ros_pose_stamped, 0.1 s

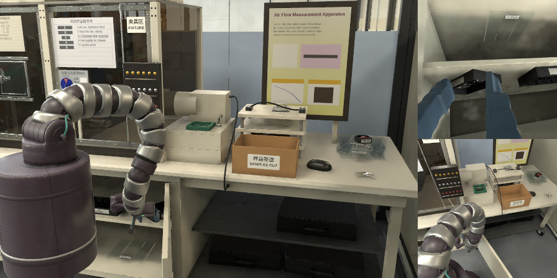R 425 300 72, 36 68 -63, -88 47 0, 57. Camera -147 -1304 894, 48 84 -26, 87 -50 -1
pose: {position: {x: 0.4248, y: 0.3003, z: 0.0724}, orientation: {x: -0.465, y: 0.775, z: 0.222, w: 0.365}}
gripper: {position: 0.0574}

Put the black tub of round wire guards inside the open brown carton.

pose: {position: {x: 0.4329, y: 0.3193, z: 0.0718}, orientation: {x: -0.475, y: 0.769, z: 0.227, w: 0.362}}
